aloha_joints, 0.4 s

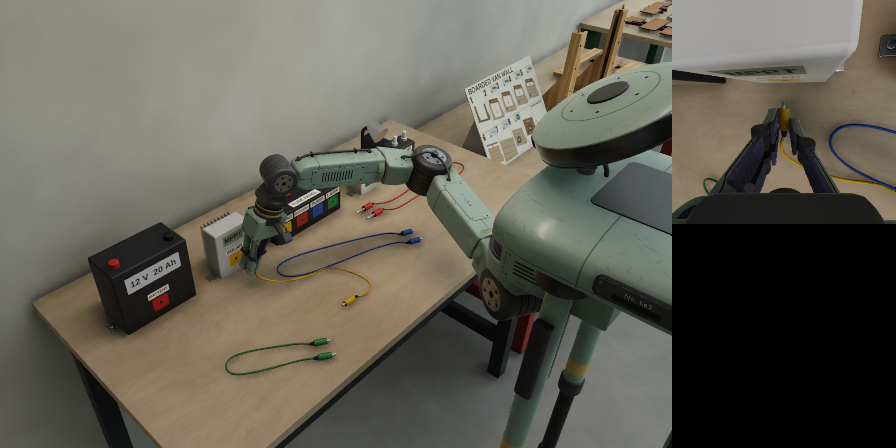R joints 28 102 -81 94 99 -80 69, 762 243 875, 18 26 -95, 0 -96 -27, 13. Torso joints 551. Base. Camera -128 875 1767, 56 -58 -59, -72 -69 -1
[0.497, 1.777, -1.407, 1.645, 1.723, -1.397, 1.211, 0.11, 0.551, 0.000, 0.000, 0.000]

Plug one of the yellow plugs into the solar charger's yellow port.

[0.467, 1.765, -1.412, 1.562, 1.716, -1.408, 1.155, 0.00, 0.551, 0.000, 0.000, 0.000]
